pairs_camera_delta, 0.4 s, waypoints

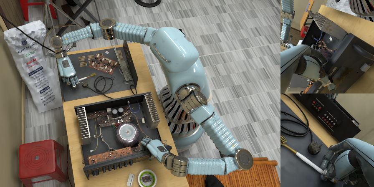R -395 -70 1438, -15 46 87, 44 82 -36, 7, tips 16 76 126, 26 99 126, 7 100 127, -9 62 65, -20 61 56. L 42 295 1199, -40 66 63, 35 75 -56, 33, tips 17 -66 127, 25 -115 127, 6 -116 127, -11 -115 122, -27 -113 106. Camera 1288, 11 -47 -87

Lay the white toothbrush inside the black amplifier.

R: position x=+1 y=-2 z=-2 rotation rx=+0.0 ry=+0.1 rz=-0.1 grip=-7 thumb thumb_x=+0 thumb_y=+4 thumb_z=-1 index index_x=+0 index_y=-3 index_z=+0 middle middle_x=+0 middle_y=-3 middle_z=-1 ring ring_x=+0 ring_y=+0 ring_z=-5 little little_x=-1 little_y=+0 little_z=-4 | L: position x=+0 y=+0 z=+0 rotation rx=-0.3 ry=-0.2 rz=-0.4 grip=-15 thumb thumb_x=+1 thumb_y=-5 thumb_z=-1 index index_x=+0 index_y=+7 index_z=+0 middle middle_x=+0 middle_y=+3 middle_z=+0 ring ring_x=+0 ring_y=+2 ring_z=+0 little little_x=+0 little_y=+0 little_z=+0
